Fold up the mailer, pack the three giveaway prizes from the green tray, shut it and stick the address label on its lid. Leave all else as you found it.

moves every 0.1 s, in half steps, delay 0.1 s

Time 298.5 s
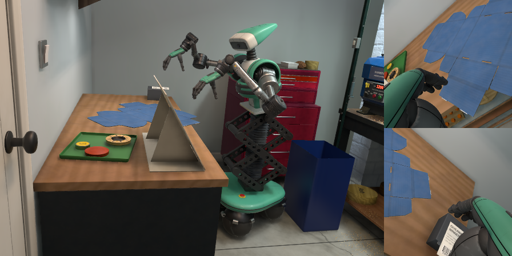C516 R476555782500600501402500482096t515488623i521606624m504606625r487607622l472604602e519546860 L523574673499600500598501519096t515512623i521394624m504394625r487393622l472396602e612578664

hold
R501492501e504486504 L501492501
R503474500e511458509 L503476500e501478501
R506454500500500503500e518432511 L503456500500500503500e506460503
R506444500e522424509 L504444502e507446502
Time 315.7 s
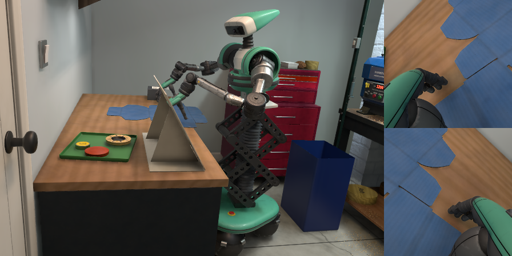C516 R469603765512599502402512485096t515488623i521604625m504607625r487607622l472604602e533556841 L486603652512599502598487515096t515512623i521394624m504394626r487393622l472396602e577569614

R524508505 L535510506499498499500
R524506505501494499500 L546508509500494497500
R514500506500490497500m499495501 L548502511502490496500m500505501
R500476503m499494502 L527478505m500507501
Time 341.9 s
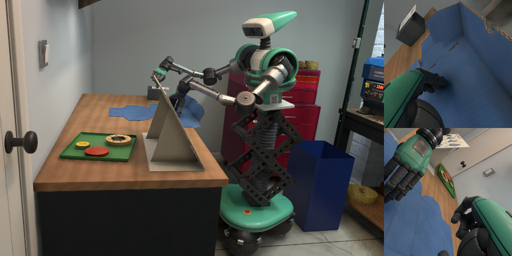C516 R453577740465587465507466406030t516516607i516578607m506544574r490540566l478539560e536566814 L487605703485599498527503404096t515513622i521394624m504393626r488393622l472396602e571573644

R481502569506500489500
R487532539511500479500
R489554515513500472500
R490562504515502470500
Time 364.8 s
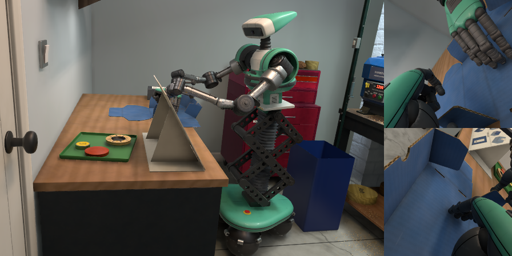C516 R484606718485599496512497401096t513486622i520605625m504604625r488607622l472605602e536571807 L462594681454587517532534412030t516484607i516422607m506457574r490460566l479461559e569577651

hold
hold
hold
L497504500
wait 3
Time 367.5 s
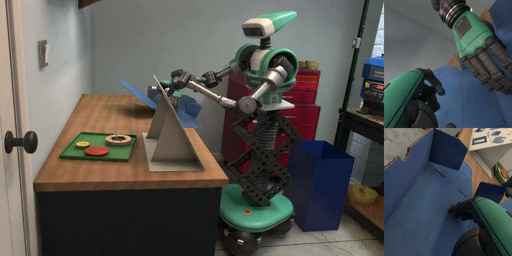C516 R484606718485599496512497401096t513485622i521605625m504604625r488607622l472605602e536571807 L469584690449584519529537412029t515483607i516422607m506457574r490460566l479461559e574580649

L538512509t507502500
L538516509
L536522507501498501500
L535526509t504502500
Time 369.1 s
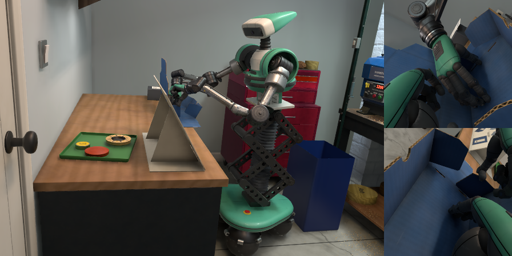C516 R485605719486599496512498401096t514488623i520605625m503606625r488607622l472605602e537571808 L483589693447583518529537412030t516484607i516422607m506457574r490460566l479461559e588588646

R574458513497500500500m501499500r500498500l500499501 L496510498
R566432513497498506500t501499500i501501500m500501500r499500500l501500500
R543410515497496506500m500501500l500501500
R520402519497496503500
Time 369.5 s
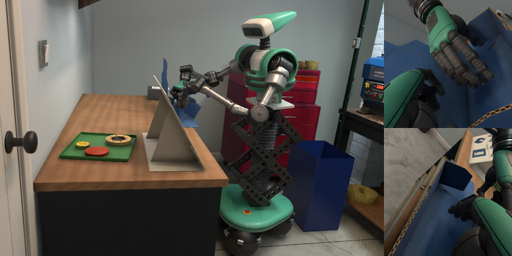C516 R498590722483598493513496401096t515487623i521605624m504606625r487607622l472604602e539570817 L483590693447583518528537412030t515484607i516422607m506457574r490460566l479461559e588588646

R505418538500494497500t500498499i500503499m500502499r500503498l500502499
R493448566502492487500t500492496i500508496m500508496r500508495l500507495e499466534
R486484589505492479500t500488494i500513492m500513492r501511493l500512491
R483516597507492475500t499484490i499512491m500515489r501513491l499515488
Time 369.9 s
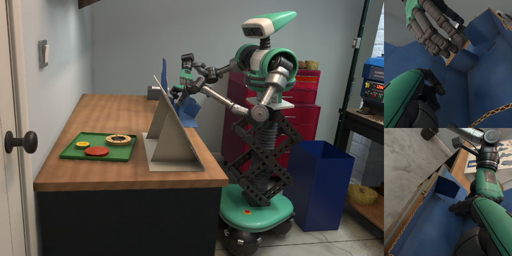C516 R498581734490599494517496402096t515481620i521612622m504614622r487614617l472609599e539564823 L483589693447583518528538412030t515484607i516422607m506457574r490460566l479461559e588587646

R486548586505494476500t498484488i500517486m500514489r500513490l497515485
R489574562t500489490m500512490r500509493
R491576535502498496500t501493493i500509493r500509493l498506493
R497544514
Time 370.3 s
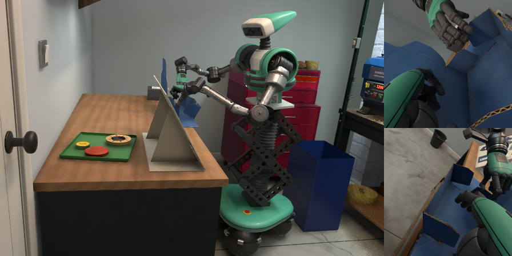C516 R496594747501600496520496402096t515465607i521629608m504629609r488627607l470622587e544565829 L483590693447583518529537412030t515484607i516422607m506457574r490460566l479461559e588587646

Ri500501499l499503496 Lt502500499
R499500499
hold
hold
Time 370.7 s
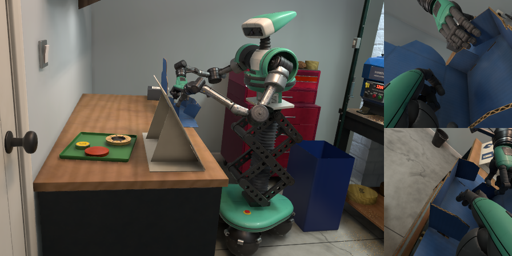C516 R496595748501600496520496402096t515463606i521629607m504631608r488631605l470623586e545566829 L483590693447583518528537412029t516483607i516422607m506457574r490460566l479461559e588587646

Lt501502500
R497514497500502500500
R496538493500506500500
R495552491500506500500 Lt500502500
R493546493
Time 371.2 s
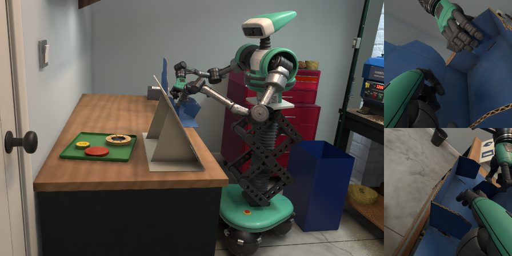C516 R495600747501600497518496402096t515463606i521630607m504631608r488631605l470623586e546568828 L483590693447583518528538412030t516484607i516422607m506457574r490460566l479461559e588587646

R489534494
R483524494
R476518492
R473518492
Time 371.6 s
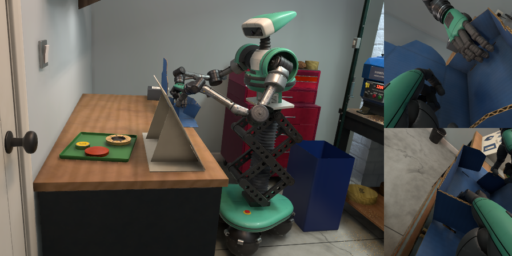C516 R493606746501600496517496402096t515463606i521629607m504631608r488631605l470623586e545569826 L483590693447583518529537412030t516484607i516422607m506457574r490460566l479461559e588587646

R473522492
R476526492
R482528495
R487528495
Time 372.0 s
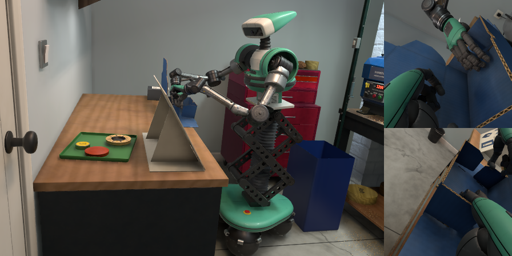C516 R487610744501600496517496402096t517463606i521630607m504631608r488631605l470623586e542570821 L483590693447583518529538412030t516484607i516422607m506457574r490460566l479461559e588587646

R493524498l499503496
Rt496501501l499504495
R497522503500500497500t494502501
Ri500501499
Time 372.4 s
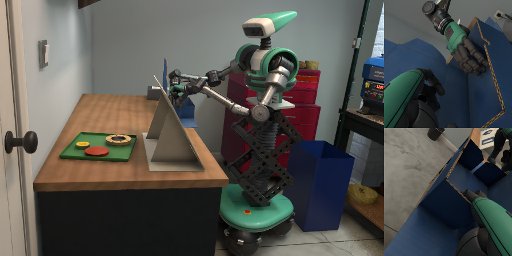C516 R486610743499600496516497401096t519462605i521630607m504631608r488631605l469625583e542570821 L483590693447583519528538412030t516485607i516422607m506457574r490460566l479461559e588587646

Rt493502502 Lt500500499
Rt494503502
Rt494503503 L497488497
R499522501t493503502l500499501 L502462496
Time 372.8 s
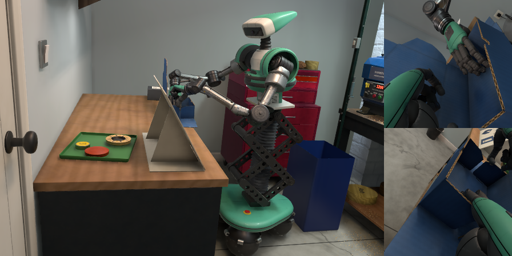C516 R486610744499600496516497401096t517463605i521630606m504631608r488631605l469626581e542570821 L483590693447583519528538412030t516484607i516422607m506457574r490460566l479461559e588587646

Rt493503503 L509440483503496494500
Ri499499501 L520432465506486486500t500501500
Rt494503503l501499501 L525436450508478479500t500501500
L522446444509476478500t500501500
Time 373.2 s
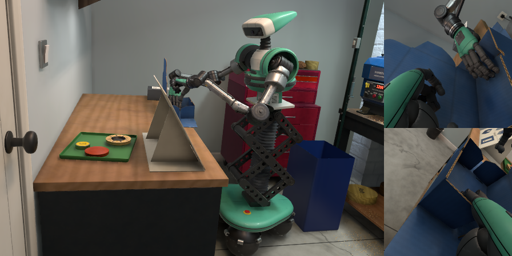C516 R486610743498600497516497401096t516463606i521630607m504631608r488631605l469625583e542570821 L488576687453586517539538416030t516484607i516422607m506457574r490460566l479461559e588584641

Rt494503503 L515466457506480483500t500499500
Rl500499501 L504486480503490492500t500499500
Ri501500500
Rt494504503
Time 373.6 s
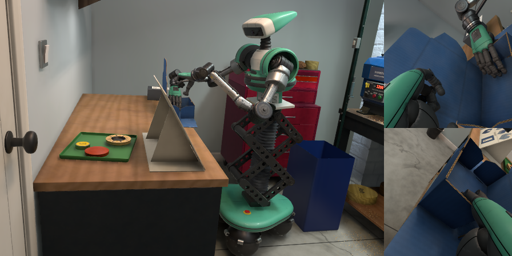C516 R486610744498600497516497401096t515463606i520630607m504631608r488631605l470624584e542570821 L491571681457589516549538421029t516484607i516422607m506457574r490460566l479461559e588582638

hold
Rl500501500 Lt500502502i500497502m500499501
Rt493504503 Lt501511510i500484506m499497513r499499505l500500502
Rl501500501 Lt502527512i502466505m498471535r498488532l501500518
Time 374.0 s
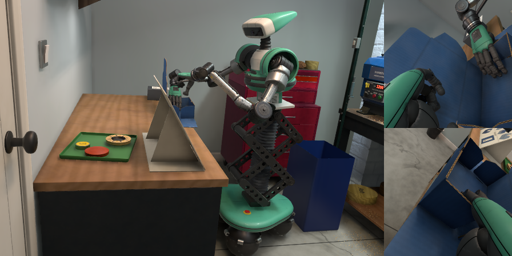C516 R486610744498600497516497401096t515463606i521629607m504631608r488631605l469625584e542570821 L490571681457589516549538421041t517490614i516412612m506455582r490460569l479461561e588582638

Rl500501499 Lt500540504i504456498m498440538r496452548l496476542
Lt498541490i505468494m499426521r497416532l490436537
Lt497527487i504482494m500439499r500428510l489419508
Ri500501499 Ll494440486
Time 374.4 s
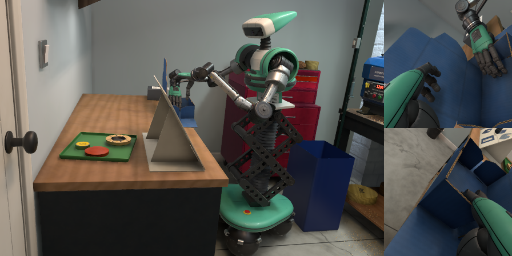C516 R486610744498600497516497401096t515463606i521629607m504631608r488631605l469625583e542570821 L490571681457589516549538421096t514531611i520373608m504382614r487386613l470404604e588582638

Lt502505495i501497499r501483492l499472481
Lt501500500i500500501m500499500r500493497l502494494
L510510475510498499500t501492507i500507505m500507506r500504504l503510509
Rt494505504 L529524440524496500500t500488510i500512510m500512510r500512509l503510510e561528496
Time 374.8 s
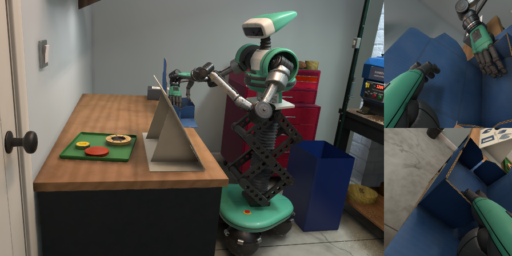C516 R486610744498600497516497401096t515463606i521630606m504631608r488631605l469625583e542570821 L491572680457589518549540422096t515534609i521372609m504373611r488373608l470380589e590582638

L548536416534492501500t500488509i500514510m500512509r500512509l502510509e591538501
Ri500499501 L556542413537488504500t500491505i500512508m500512508r500511508l501510507e601540513
L561546422532484506500t500495503i500513508m500512508r500511507l500504503
L567550431528478504500t500497502i500507505m500505503r500505503l500504503
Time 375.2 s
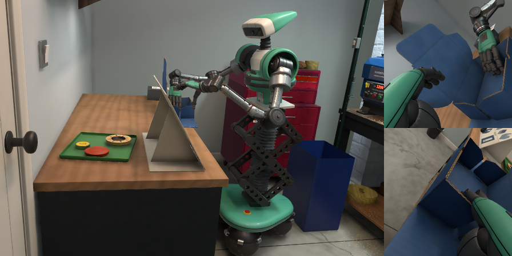C516 R486610743498600497516497401096t515463606i521630607m504631608r488631605l469625583e542570821 L503579664452580535553558438096t515521618i521388621m504388622r488388619l472393600e610590640

L569554442525472504500t500497502i500506503m500505503r500505502l500502502
L569556453524470505500t500495502m500503501
Ri499500500 L565558470522470509500t500497502i500502501m500501500
L560560486519472515500t500488503i500508503m500506501
